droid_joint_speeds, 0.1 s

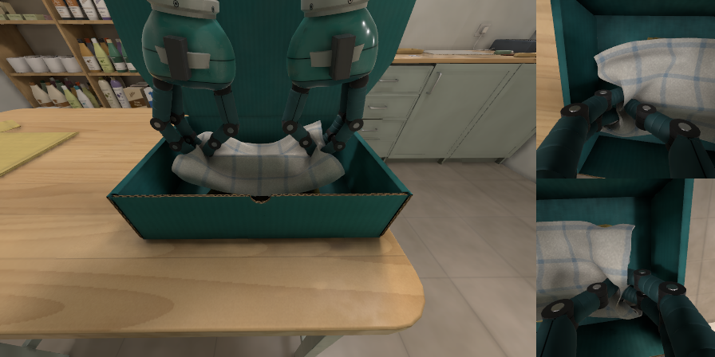R joints 97 43 -85 107 -96 85 -5, 429 -81 77, 8 -14 -99, -1 -99 14, 0, tips 0 -16 144, 12 -1 146, -12 1 145. L joints 89 44 -76 109 -100 92 -7, 425 95 76, 7 14 -99, 0 -99 -14, 0, tips 0 7 143, 12 -7 149, -12 -13 144. Torso joints 470. Base. Head 0 40. Camera 193 0 210, 77 0 -64, 0 -100 0

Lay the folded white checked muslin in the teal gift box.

[-0.09, -0.06, -0.08, -0.08, -0.10, -0.05, -0.01, 1.00, 0.000, 0.000, 0.000, 0.000, 0.000, 0.000, 0.000, 0.000, 0.000, -0.11, -0.05, -0.08, -0.06, -0.14, -0.09, -0.01, 1.00, 0.000, 0.000, 0.000, 0.000, 0.000, 0.000, 0.000, 0.000, 0.000, 0.000, 0.000, 0.000, 0.00, 0.00, 0.00]
